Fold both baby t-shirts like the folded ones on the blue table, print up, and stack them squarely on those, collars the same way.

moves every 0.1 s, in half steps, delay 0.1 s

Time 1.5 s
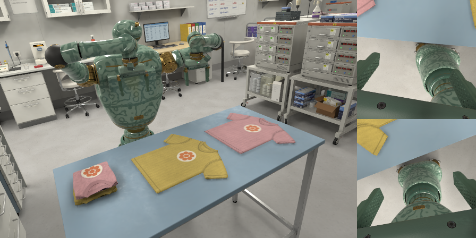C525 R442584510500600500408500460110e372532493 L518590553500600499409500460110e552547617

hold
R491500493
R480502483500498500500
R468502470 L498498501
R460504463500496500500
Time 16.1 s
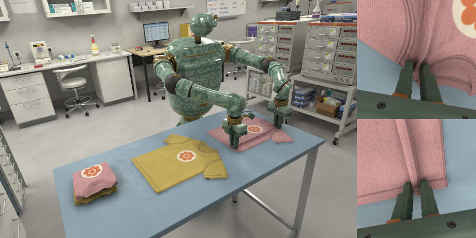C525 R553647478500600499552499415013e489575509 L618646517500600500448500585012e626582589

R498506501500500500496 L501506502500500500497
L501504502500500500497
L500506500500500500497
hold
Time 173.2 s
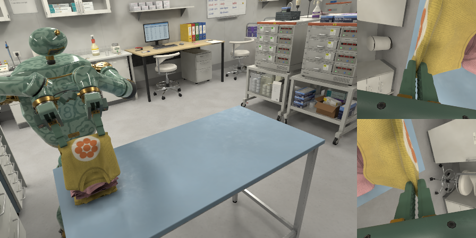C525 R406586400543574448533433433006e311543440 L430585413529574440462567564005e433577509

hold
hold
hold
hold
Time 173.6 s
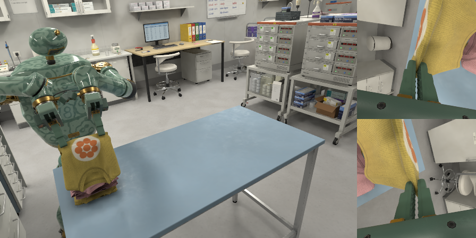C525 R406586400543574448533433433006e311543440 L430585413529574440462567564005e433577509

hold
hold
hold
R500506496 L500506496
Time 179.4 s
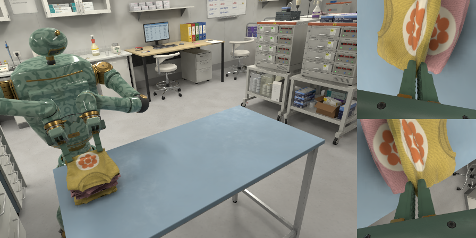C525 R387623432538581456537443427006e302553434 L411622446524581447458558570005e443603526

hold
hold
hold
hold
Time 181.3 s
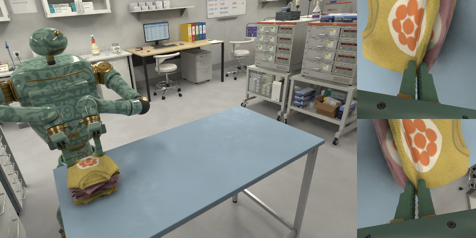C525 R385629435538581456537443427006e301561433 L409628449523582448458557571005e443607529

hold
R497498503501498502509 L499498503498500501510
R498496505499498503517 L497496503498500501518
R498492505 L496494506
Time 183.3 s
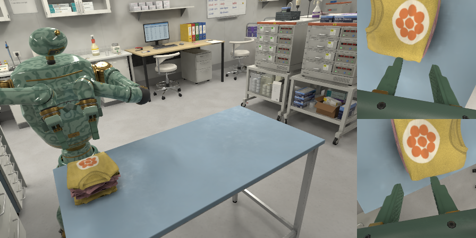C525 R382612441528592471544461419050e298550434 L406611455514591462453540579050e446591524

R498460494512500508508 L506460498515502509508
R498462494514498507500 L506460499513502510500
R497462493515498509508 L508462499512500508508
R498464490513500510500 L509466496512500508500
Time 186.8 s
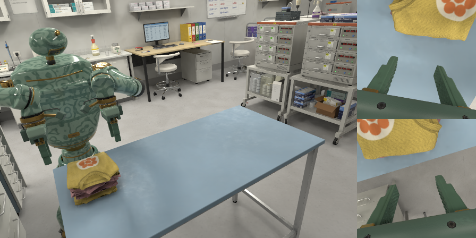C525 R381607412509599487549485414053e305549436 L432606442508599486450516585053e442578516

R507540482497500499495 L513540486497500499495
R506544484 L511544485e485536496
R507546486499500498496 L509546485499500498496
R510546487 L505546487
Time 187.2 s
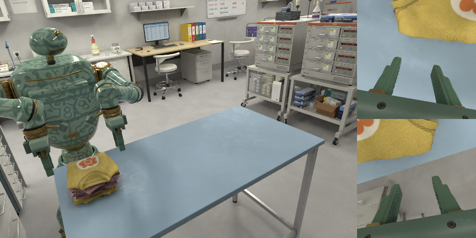C525 R382616408509599486549483414044e308554435 L435615439508599485451517585044e440585515

R509546490 L506544489
R508542492 L505542491
R505536496 L502536495
R504532500 L498532496
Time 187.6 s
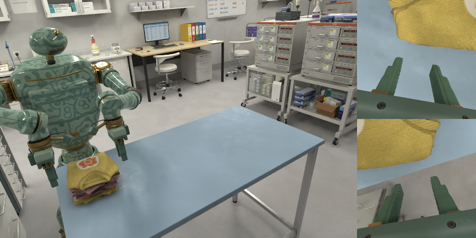C525 R384626406509599486549483414044e310560435 L436625436509599486451517585044e437590514

R506528504500500500497 L497528497500498500497
R507524506 L492524497
R509520507 L489520494
R510516509 L486514493
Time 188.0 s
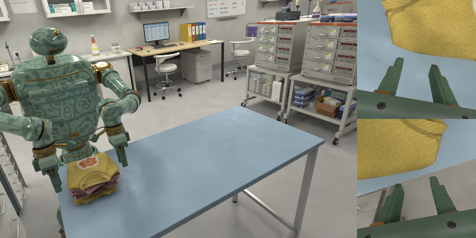C525 R386632406509599486549483414041e312564435 L435631435509599486450517585041e435593514

R510510509 L489510494
R509506507 L489508496
R509506507 L489508496
R508506508 L489506494
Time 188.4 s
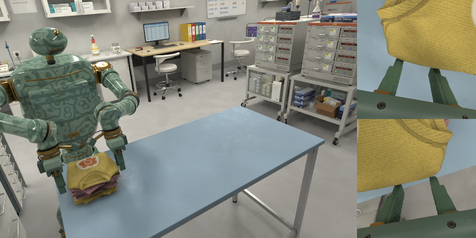C525 R388634408509599486549483414041e314566436 L433633434509599486450517585041e434594513

R508506508 L489504494
R507504506 L489504496
R509504505 L491504495
R509502507 L491504495
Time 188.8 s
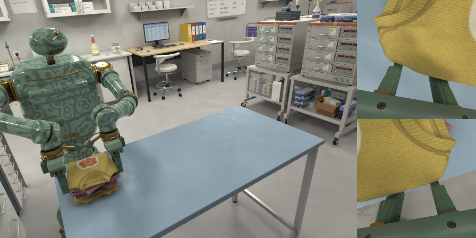C525 R389636409509599486549483414041e316567437 L431634433509599486450517585041e432594512

R508502508 L489502496
R507502506 L489500496
R507502506 L489500496
R507500506 L491500495
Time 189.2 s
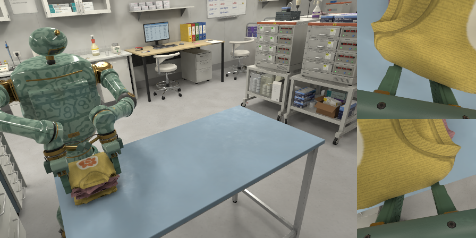C525 R391636410509599486549483414041e318568437 L429635431509599486450517585041e430594511

R507500506 L491500495
R507500506 L491500495
R505500507 L489500496
R504500505500500500500
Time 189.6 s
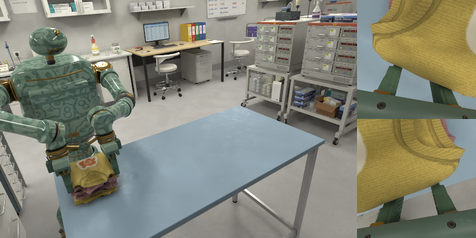C525 R392636411509599485549483414041e319568438 L428635431510599486450517585041e429594510

L497502499498500501500
R501500502 L500500500
hold
hold
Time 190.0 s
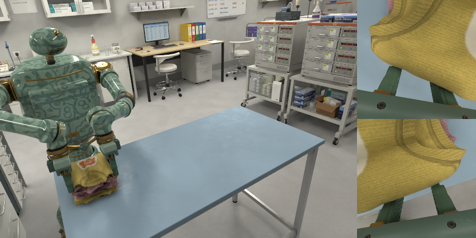C525 R393637411509599486549483414041e319568438 L427635430509598485450517585041e429594510

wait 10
R502498499 L501496502
R501494497499502498500 L502494504
R498494496 L504494505
R494494496 L507494506
R489496496 L509496507
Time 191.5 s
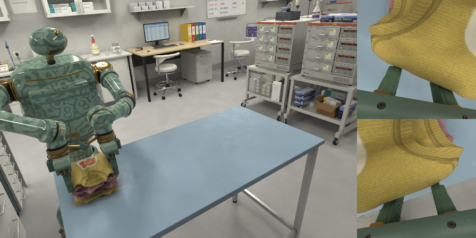C525 R393636411509598485548483414041e319568438 L427635431509598485450517585041e429594510

R489496494 L510498509
R488498492 L513498510
R486498493 L513498510
R486498493 L513496510
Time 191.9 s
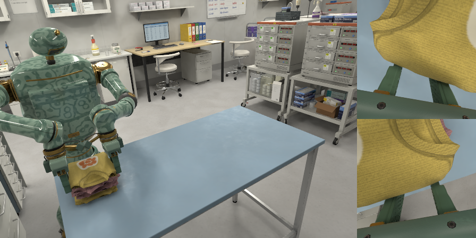C525 R391635409510598485548482414041e317567437 L430634432509598485450517585041e431594512

R486496493 L513496510
R486494493 L515494511
R483492492 L515492511
R483488492 L515486511
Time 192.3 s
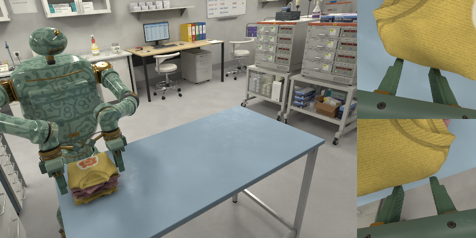C525 R388635408510598485548482414041e314567436 L433634434509598485450517585041e433595513

R483480492 L515478511
R487474495 L511474511
R490468498500500500505 L506470508502500499505
R492462506 L498462510
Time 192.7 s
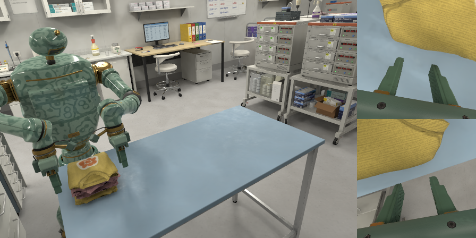C525 R385631406510598485548482414041e311564435 L436630436509598485450517585041e436593515

R491456515500500500506 L493454514500500500508
R490446522 L487448521
R485442526500500500507 L482444525500500500507
R486442528 L481442526
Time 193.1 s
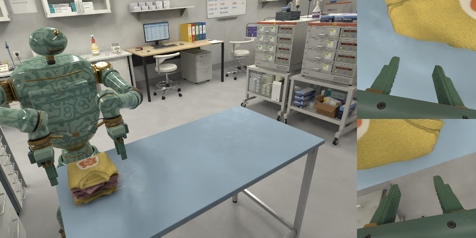C525 R383623408510598485548482414052e308559435 L434621439509598485450517585053e439589516

R486444528500500500507 L481444526500500500507
R488448527 L482446523
R488450527503500501508 L483450520503500501508
R490452528504500500500 L479452518503500503500
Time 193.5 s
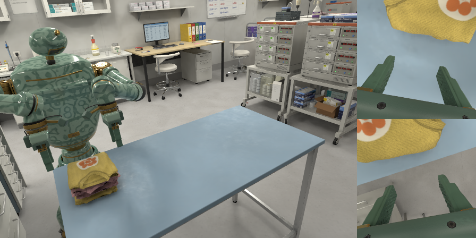C525 R380611413510598485548482414066e304552435 L431610444510598485450518585067e443583518

R495454528504498500509 L478454516502500506509
R497456529506498499500 L476456515503502507500
R500458530509500501509 L476458515503502507509
R500458530509500501500e502472510 L475458513503502507500e500478500
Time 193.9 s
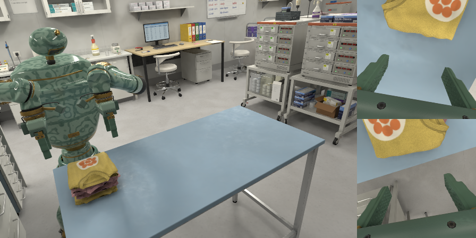C525 R379602419510599488549485414083e302546436 L426600447506599487450515585084e444575518

R500460530509500501509 L473458514504502509509e498466496
R502462530508498499500 L474462511504502509500e501458502
R502462530508498499508 L473464509504500509508e499454503
R502468530509500501500 L475468508504500509500
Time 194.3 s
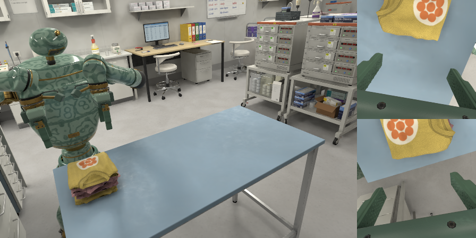C525 R380593425510599494549490413101e302542438 L421592449500599489451510586102e444567518

R502472525509500501500 L478470509503500507500
R503482516 L485482506
L494492502501502502500
hold
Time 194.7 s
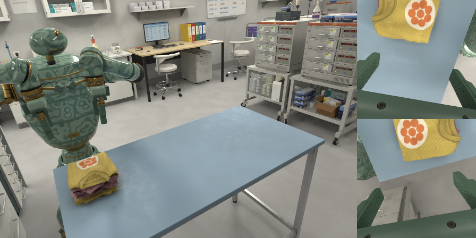C525 R380588430510599500549495413109e303539439 L417586451496599491450506586110e443561518

hold
hold
R498498501
hold
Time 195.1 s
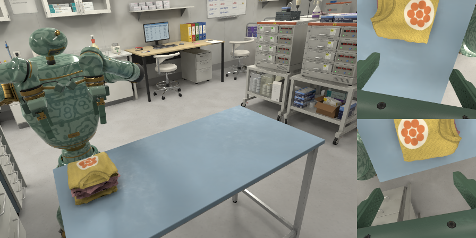C525 R380588430510599500549495413109e303539439 L417586451495600491451505587110e443561518

R498498501
hold
hold
hold
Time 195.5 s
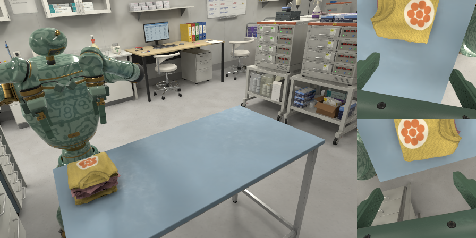C525 R380588430510599500549495413109e303539439 L417586451495600491451505587110e443561518

hold
hold
hold
hold
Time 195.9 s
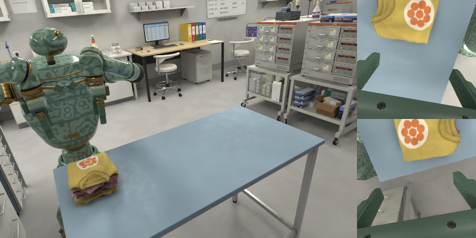C525 R380588430510599500549495413109e303539439 L417586451495600491451505587110e443561518

done
